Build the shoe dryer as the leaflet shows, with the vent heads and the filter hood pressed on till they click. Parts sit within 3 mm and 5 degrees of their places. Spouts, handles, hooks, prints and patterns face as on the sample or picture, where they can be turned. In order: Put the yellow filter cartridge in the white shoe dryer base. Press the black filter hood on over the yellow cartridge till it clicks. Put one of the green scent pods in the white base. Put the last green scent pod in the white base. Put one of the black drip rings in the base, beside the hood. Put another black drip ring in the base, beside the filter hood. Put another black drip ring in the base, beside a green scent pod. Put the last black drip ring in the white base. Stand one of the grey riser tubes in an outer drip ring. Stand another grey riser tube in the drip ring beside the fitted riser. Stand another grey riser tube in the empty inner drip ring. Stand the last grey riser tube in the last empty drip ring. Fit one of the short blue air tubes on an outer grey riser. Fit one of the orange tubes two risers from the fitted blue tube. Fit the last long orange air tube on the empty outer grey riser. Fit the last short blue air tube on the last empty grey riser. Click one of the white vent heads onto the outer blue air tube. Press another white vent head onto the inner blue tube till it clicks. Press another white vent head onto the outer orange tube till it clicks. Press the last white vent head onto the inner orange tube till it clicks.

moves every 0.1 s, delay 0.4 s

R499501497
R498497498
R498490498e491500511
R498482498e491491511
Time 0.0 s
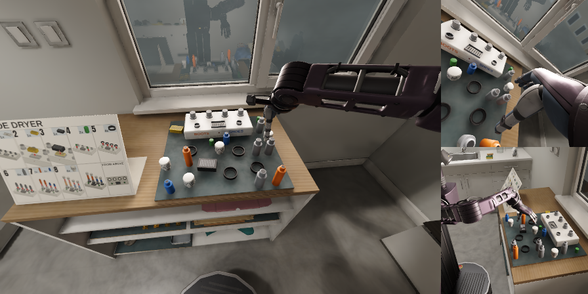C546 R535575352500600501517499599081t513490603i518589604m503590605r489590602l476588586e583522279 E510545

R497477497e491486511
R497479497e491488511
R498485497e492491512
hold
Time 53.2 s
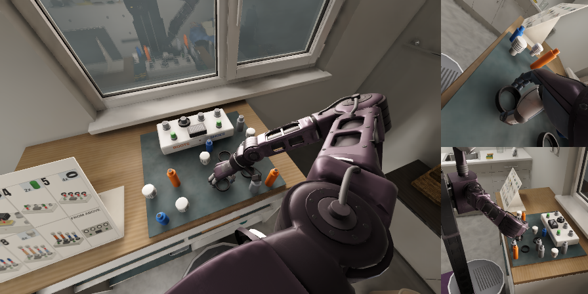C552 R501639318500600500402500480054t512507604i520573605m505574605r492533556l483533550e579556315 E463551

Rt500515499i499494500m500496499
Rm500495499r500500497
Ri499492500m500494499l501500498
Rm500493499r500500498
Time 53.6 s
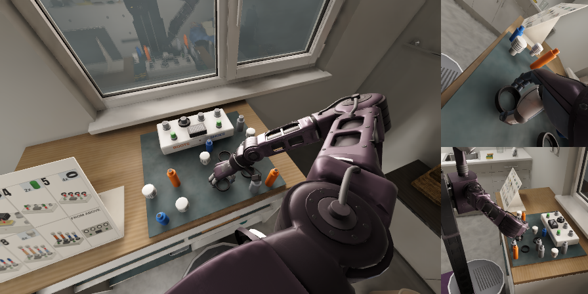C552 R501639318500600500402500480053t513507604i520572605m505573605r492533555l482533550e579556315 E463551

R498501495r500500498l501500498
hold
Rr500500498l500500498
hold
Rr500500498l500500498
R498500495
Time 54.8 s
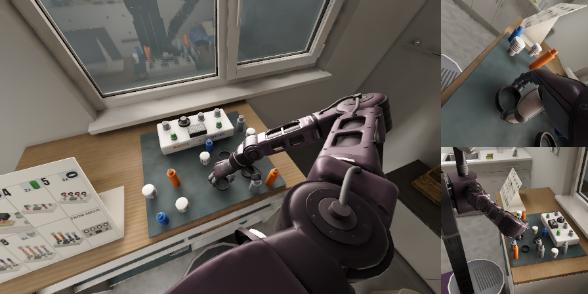C552 R501636319500600500402499482051t512509604i520572605m505572605r492533549l483533544e580555314 E463551

R484476546500516500500
R484478545500518500500
R484481543501519500500
R484483542501519500500e472493520
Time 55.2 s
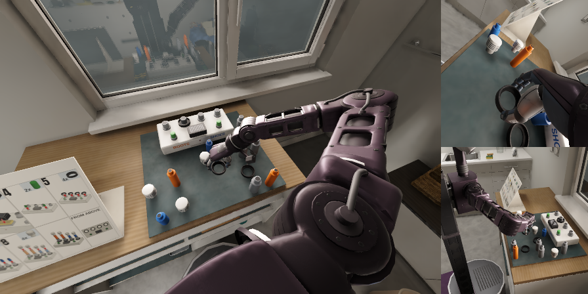C552 R496624334500600500400500495051t512509604i520572605m505572605r492534548l482534543e578553316 E463551

R485485542501520500500
R485486543501520499500
R485487544500520499500
R484488546500519500500
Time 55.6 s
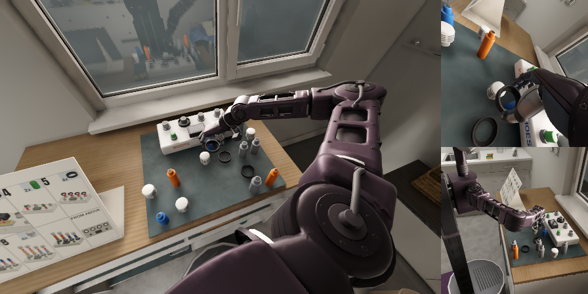C552 R490616352500600499402500520051t512509604i520572605m505572605r491535548l482535543e572551321 E463551

R483490548501517500500
R482493549501515500500
R483499547501512500500
R485505542501509499500
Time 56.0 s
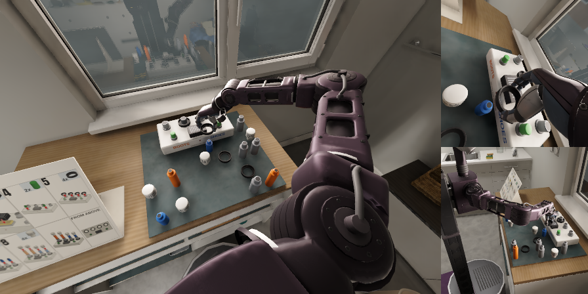C552 R484611371500600499411501545051t512509604i520572605m505572605r491535548l482535543e562548326 E463551

R490513528501506499500
R495516513501504500500
R499512502
hold
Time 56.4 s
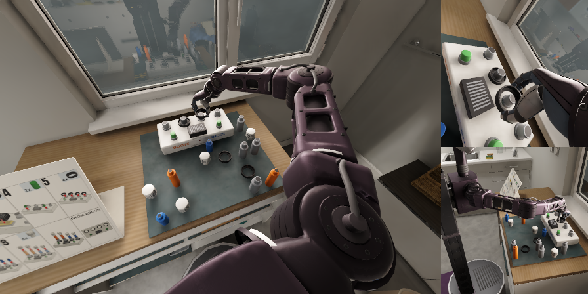C552 R477610391500600499420501560051t512509604i520572605m505572605r491535548l482535543e546549332 E463551

hold
R500500494501500499500
hold
hold
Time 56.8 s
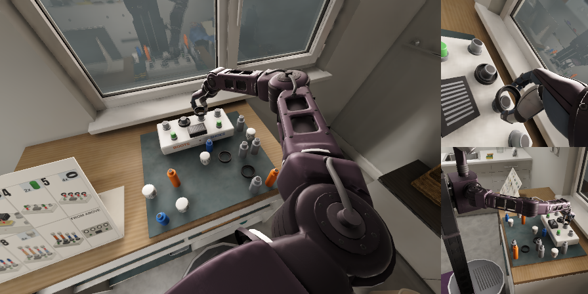C552 R475614396500600499422500562051t512509604i520572605m505572605r491535548l482535543e541552332 E463551

R501503495
R502508495e482512501
R502510495501500500500e482512501
R501509495
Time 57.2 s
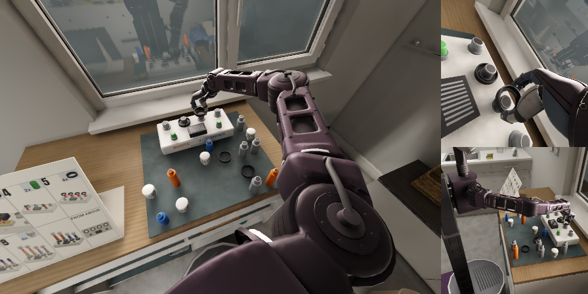C552 R475615396500600500422500562051t512509604i520572605m505572605r491535548l482535543e541552332 E463551

R501510494
R500511494
R500509494
R501507494
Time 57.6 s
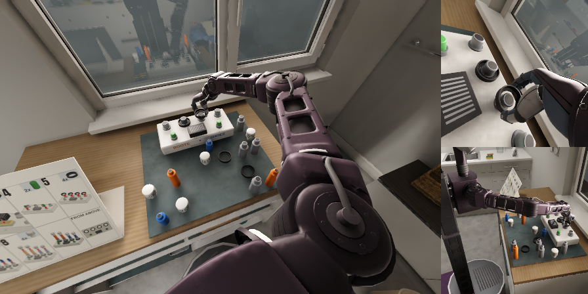C552 R476619396500600500422500562051t512509604i520572605m505572605r491535548l482535543e540554332 E463551

R501506495
R501505494
R500502494
hold
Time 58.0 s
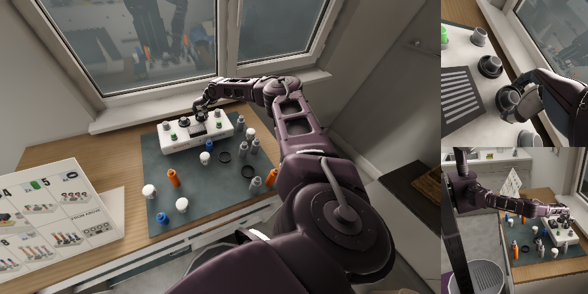C552 R476623396500600500422500562051t512509604i520572605m505572605r491535548l482535543e539556332 E463551

R500500494
hold
hold
R500499494500500500500t501507500i499496500m500497500
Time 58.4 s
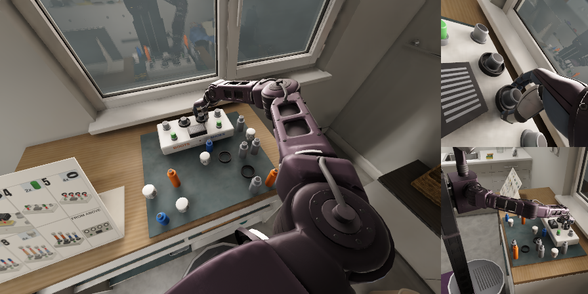C552 R476625397499600500422500562051t512509604i520572605m505572605r491535548l482535543e538557333 E463551

R500498494t500501500i500501500m500500501
R501497494t500498500i500502500m500502500
R501495493t500496500i500504500m500504500
R502486492t500488500i500510500m500510499r500500502l500500501
R504476488501499499500t500485500i500510500m500512500r500498503l500499503
R512469479501498499500t500490500i500508500r500499505
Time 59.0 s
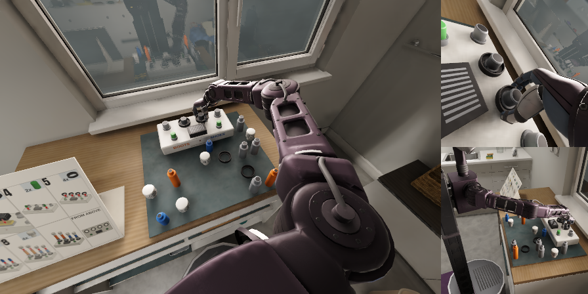C552 R475625397499600500422499562053t512507604i520573605m505573606r491535548l482535543e538558333 E463551

R521468468500497499500r500500503l501498503
R529472460500495500500r500500502l501498503e537488491
R532479455500494500500r500500502e539492488
R534488452500492499500
